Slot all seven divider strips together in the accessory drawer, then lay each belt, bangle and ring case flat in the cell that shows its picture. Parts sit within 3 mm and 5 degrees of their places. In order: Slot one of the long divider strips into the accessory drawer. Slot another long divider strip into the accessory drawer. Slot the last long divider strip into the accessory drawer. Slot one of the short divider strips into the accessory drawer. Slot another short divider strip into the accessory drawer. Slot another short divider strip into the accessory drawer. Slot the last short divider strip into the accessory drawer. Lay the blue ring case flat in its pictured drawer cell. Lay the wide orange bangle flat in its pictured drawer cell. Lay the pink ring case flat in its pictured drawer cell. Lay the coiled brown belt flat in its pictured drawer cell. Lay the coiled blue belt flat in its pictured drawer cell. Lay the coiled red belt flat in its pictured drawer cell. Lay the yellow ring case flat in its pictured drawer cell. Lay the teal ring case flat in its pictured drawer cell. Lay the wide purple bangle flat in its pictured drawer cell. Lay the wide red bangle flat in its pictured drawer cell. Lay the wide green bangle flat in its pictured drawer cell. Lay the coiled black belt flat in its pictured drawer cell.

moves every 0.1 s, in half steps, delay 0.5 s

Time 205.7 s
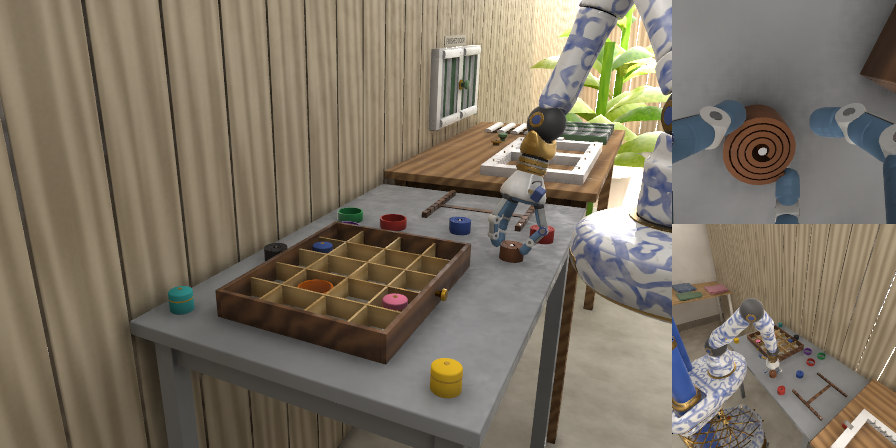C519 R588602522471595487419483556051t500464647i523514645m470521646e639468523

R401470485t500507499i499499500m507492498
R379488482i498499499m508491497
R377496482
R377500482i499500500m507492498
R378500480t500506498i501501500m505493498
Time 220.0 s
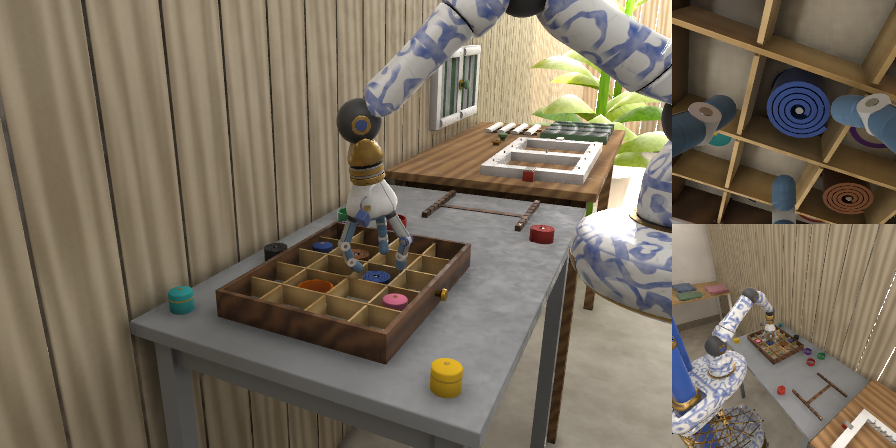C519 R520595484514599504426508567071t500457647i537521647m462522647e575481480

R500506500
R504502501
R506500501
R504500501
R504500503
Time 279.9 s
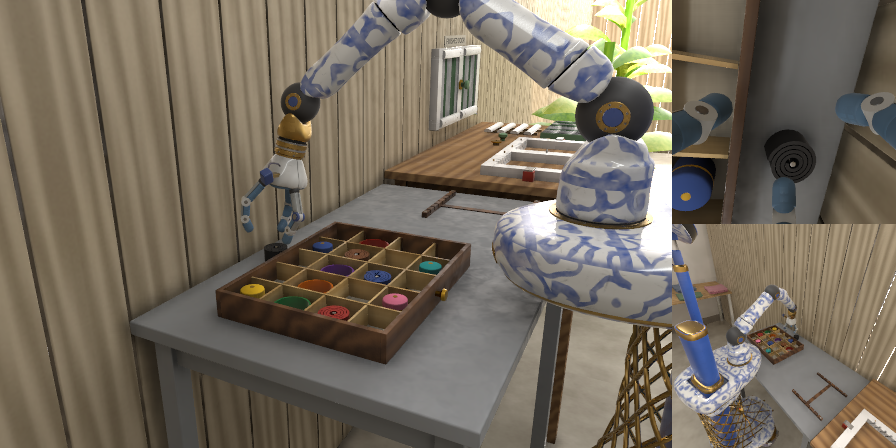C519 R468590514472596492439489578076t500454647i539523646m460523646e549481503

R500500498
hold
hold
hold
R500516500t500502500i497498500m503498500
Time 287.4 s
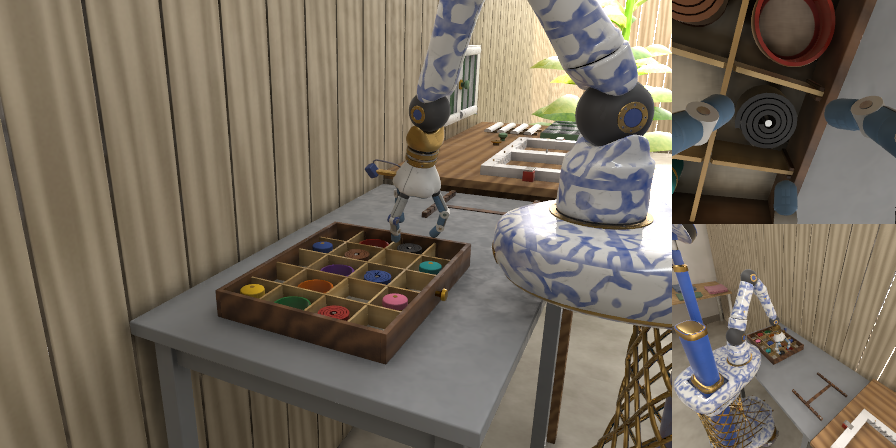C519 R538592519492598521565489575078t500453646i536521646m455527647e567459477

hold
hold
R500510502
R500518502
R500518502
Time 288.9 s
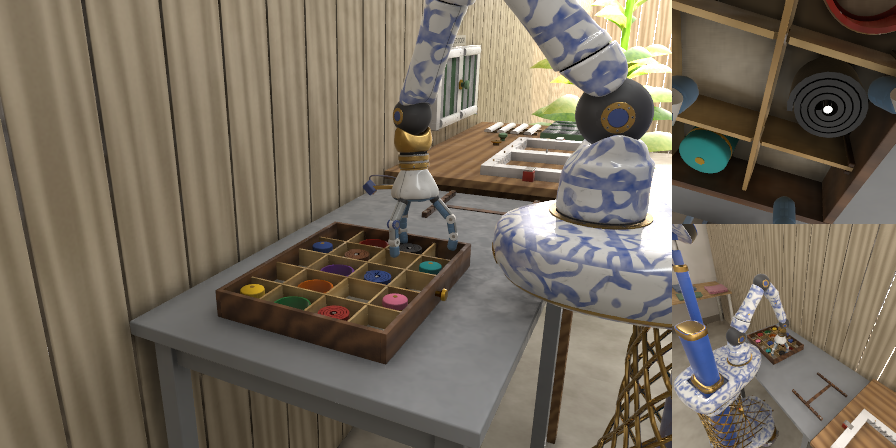C519 R540599511504599485570508571120t500432647i558534647m441534647e563464493

hold
R502478500
R502454500500502500500
R502432498502506500500
R502414502504510501500
R505396507508516501500
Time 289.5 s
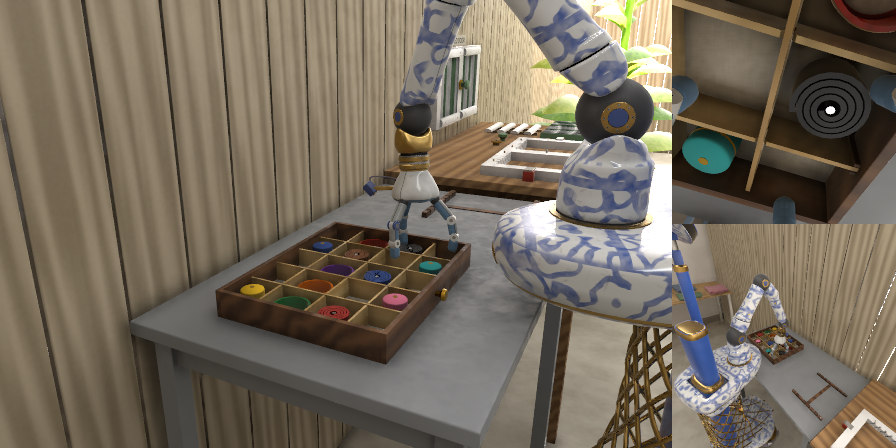C519 R540599510504599485570508571121t500432647i559534647m441534647e563464493

R514386514510520501500
R527392528512524500500
R540408546512524500500
R551446559510520499500
R552486563508516499500
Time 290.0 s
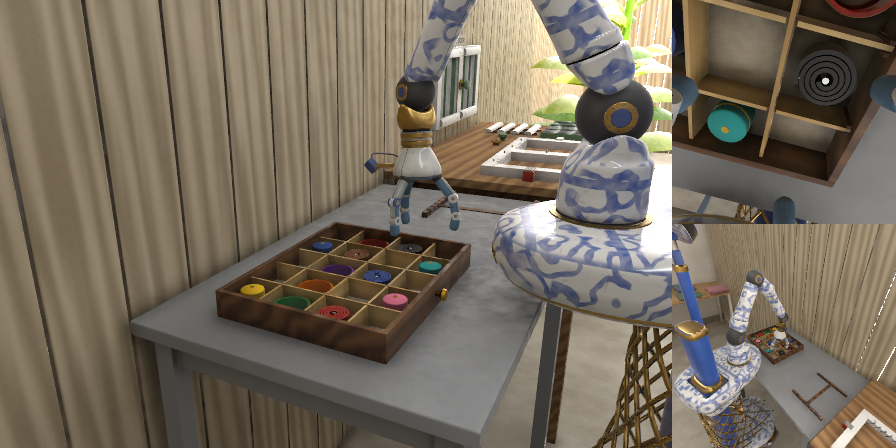C519 R541585511502599487573508568121t500432647i559534647m441534647e573456487

R542510552506512497500
R528518534504508499500
R514512516
R505504507
R500500502
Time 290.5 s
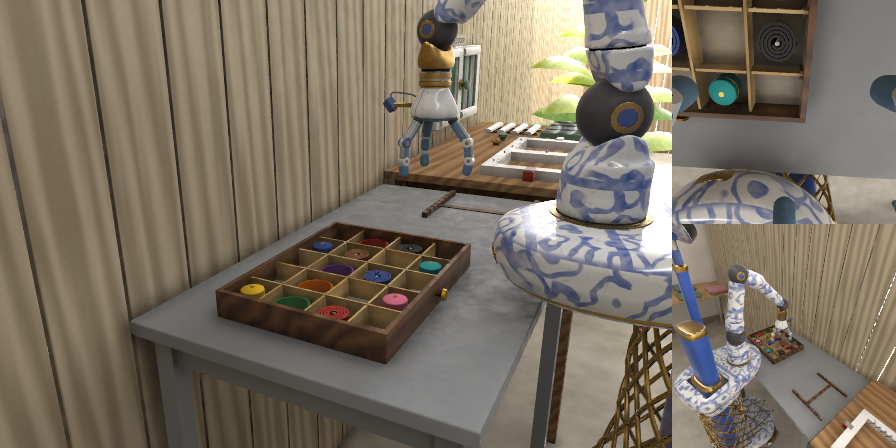C519 R551560522498600497586503552121t500432647i559534647m441534647e600447482

hold
hold
hold
hold
hold
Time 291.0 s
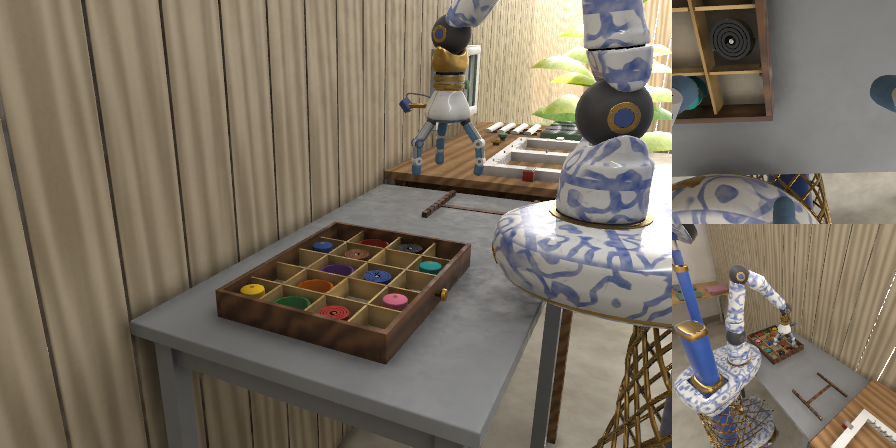C519 R556562528499600499588501547121t500432647i559534647m441534647e598447483

hold
hold
hold
hold
hold
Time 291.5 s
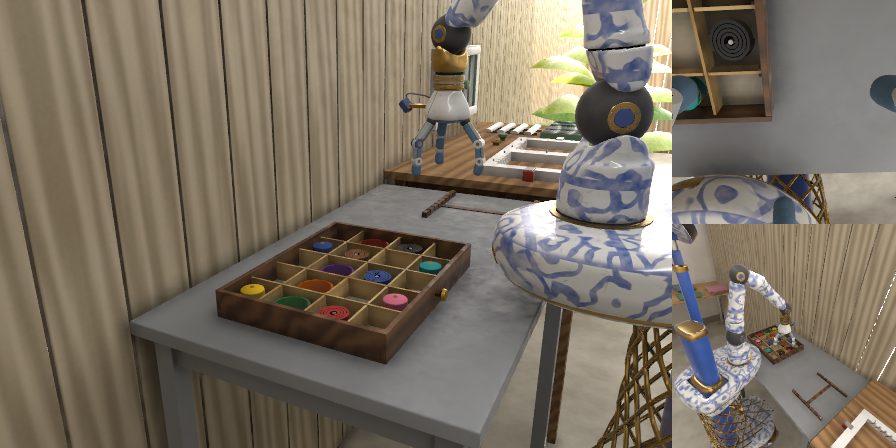C519 R556562528499600500588501547121t500432647i559534647m441534647e598447483

hold
hold
hold
hold
hold
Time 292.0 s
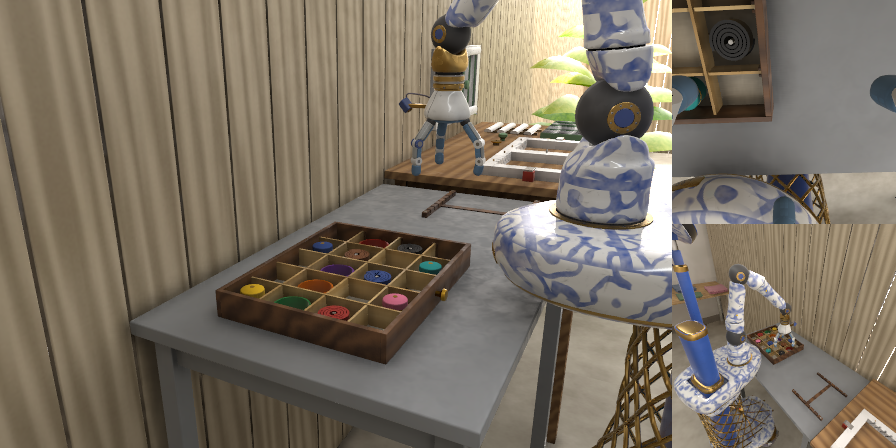C519 R556562528499600500588501548121t500432647i559534647m441534647e598447483

done
